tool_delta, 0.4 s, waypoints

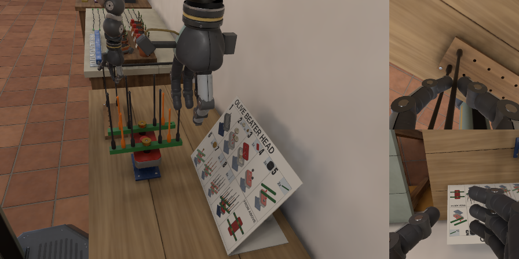R 19 269 432, -1 100 1, -30 -1 95, 34, tips 0 -26 145, 23 25 147, 0 26 147, -23 25 147. L -306 588 1145, -7 100 7, 67 9 -73, 4, tips 0 13 145, 23 -102 129, 0 -9 147, -23 -99 132. Base. Camera 746, 4 59 81, 100 -8 0

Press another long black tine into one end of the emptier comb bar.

R500500500500500500501t500500500i500501500m500500500r500499500 L502504467500500500496t500493497i500505504m500511495r500501501 B500500500
